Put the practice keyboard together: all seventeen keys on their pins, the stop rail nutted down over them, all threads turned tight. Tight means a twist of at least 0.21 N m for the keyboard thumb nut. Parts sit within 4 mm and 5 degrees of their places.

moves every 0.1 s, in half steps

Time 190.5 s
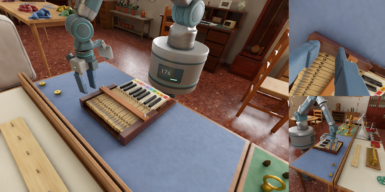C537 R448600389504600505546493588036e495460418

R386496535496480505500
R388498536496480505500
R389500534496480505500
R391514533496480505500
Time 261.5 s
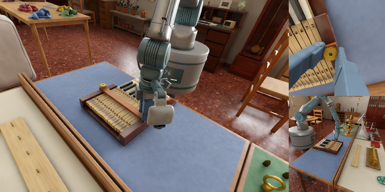C537 R510603348500600501512501401025e530457393

R488498503497628501500
R489498506499628502500
R490498509499630502500
R491496511499630502500
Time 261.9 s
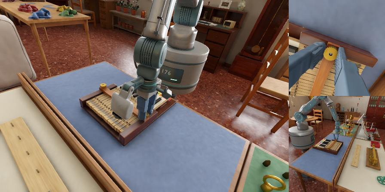C537 R508603349500600500430500429025e528457394

R494498513500630500500
R497498512500618500500
R500496511500598500500
R500496509500572500500
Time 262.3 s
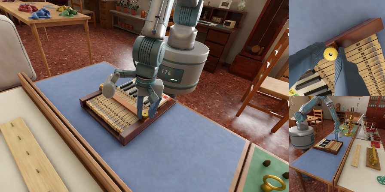C537 R507603351500600500400500501025e527456395

R500496504500546500500
R501496503500522500511
R499496502500508500500
hold
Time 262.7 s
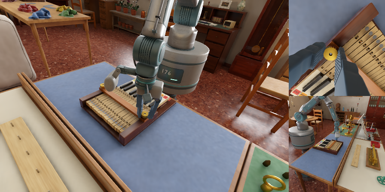C537 R507603352500600500403500523025e527456395

hold
R500496500
hold
hold
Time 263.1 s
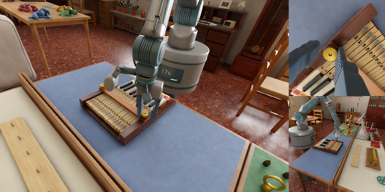C537 R507603351500600500403500523036e527456395

hold
R499498502500490500500
R494498499500476500500
R493498495500446500500
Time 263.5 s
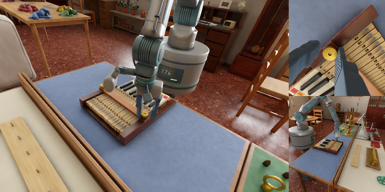C537 R506603351500600500401500516036e527456395

R496498489500412500500
R504498486499388502500
R509498484499380502500
R513498486500378500500
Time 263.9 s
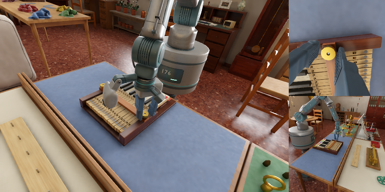C537 R507603348500600500414500449036e528457394

R514498489500378500500
R515498491500378500500
R518496495500378500500
R518496499500380500500
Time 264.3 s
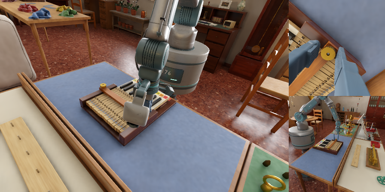C537 R510603346500600500481500402036e530457393

R518498504500380500500
R519498506500378500500
R517498510500378500500
R516498514500378500500
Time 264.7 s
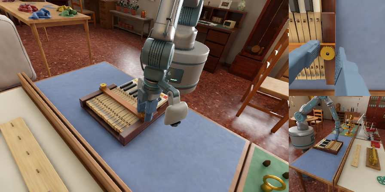C537 R513603347499600500561500421036e532456393

R512498518500380500500
R509498519500380500500
R504498519502378501500
R501498518502386501500
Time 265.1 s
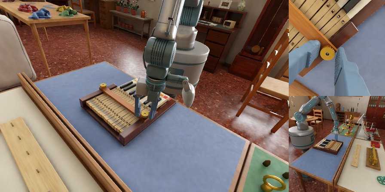C537 R515603350499600499600500493036e532455394

R497498516502402501500
R495496511500426500500
R493496506500446500500
R492498503500466500500
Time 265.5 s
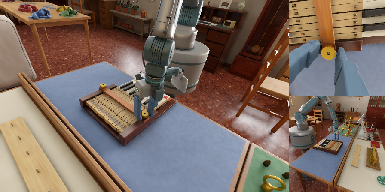C537 R514603352500600499588501547036e531454395

hold
hold
hold
R501496503500500500464
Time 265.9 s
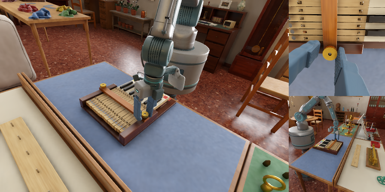C537 R513603353500600500585500553036e531454395

hold
hold
R503498503
R504498502502506501500
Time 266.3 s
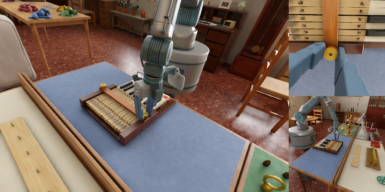C537 R513603352500600500585500553025e531454395

R504498500502528501500
R505498498500556500500
R505498493498586499500
R504498491498610499500
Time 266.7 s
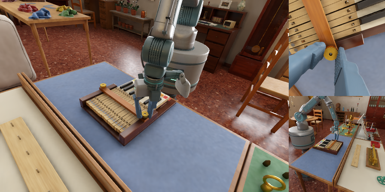C537 R513603351500600500598500521025e531455395

R501498487498624499500
R499498488498626499500
R496498489498626499500
R493498490498626499500
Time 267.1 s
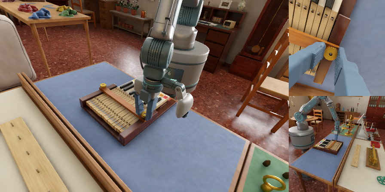C537 R512603349500600501573500432025e531456394

R492498492497626501500
R489498495497626501500
R488498497497626501500
R488498501498626499500
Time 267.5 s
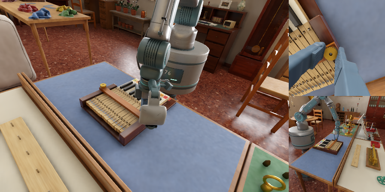C537 R510603348500600500495500400025e530457393

R488498503498624499500
R489498506500624500500
R490498509499616502500
R493498510500604500500
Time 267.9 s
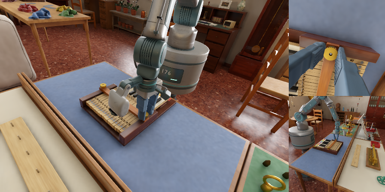C537 R508603349500600499424500436025e528457394

R496498509500592500500
R496498509502584501500
R500498511502574501500
R501498512500566500500
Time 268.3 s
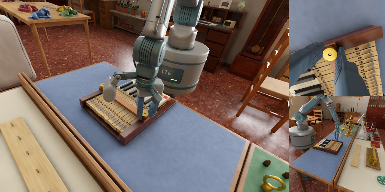C537 R507603350499600500401499485027e528456395

R501498512500560500500
R502498510501554498500
R503498508501542498500
R502498505501528498500
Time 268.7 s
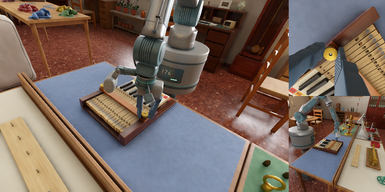C537 R507603351500600500402500518025e528456395

R500498504500516500500
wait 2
R501498503
hold
R501498503500502500511
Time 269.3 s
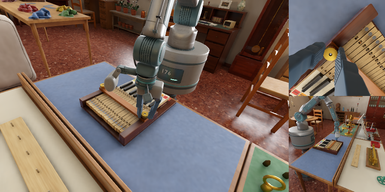C537 R507603351500600500402500522025e528456395

hold
hold
hold
hold
hold
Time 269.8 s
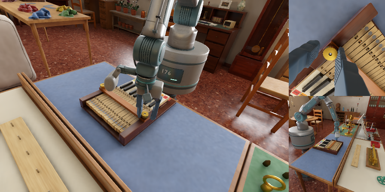C537 R507603352500600500403500523036e528456395

R497486503
R495470502
R498442499
R507420494500500500524
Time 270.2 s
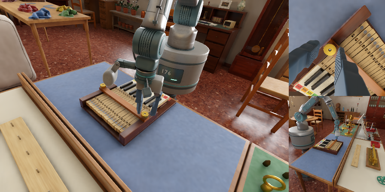C537 R506596351500600500403500523036e528452398

R520404485
R528402477
R533412471
R535426470
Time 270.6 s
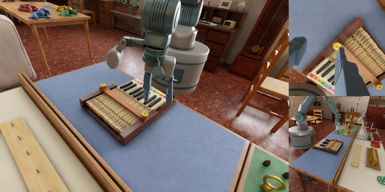C537 R511579347499600500403499523060e536443406

R528448475
R521466483
R510482493
R503492499499500497500
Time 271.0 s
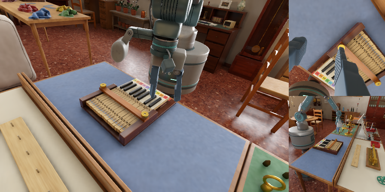C537 R515572343499600500403499523060e539441408

hold
hold
hold
hold
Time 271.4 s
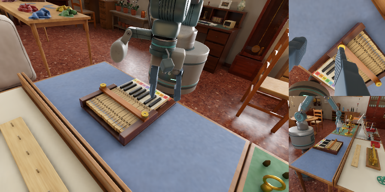C537 R515572343500600500403501523060e539441408

hold
hold
hold
hold
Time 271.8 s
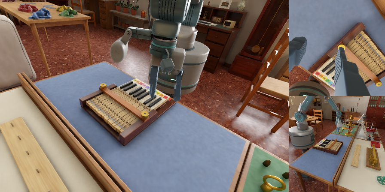C537 R515572343500600500403501523060e539441408

hold
hold
hold
hold
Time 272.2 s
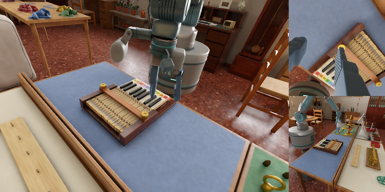C537 R515572343500600500403501523060e539441408

done
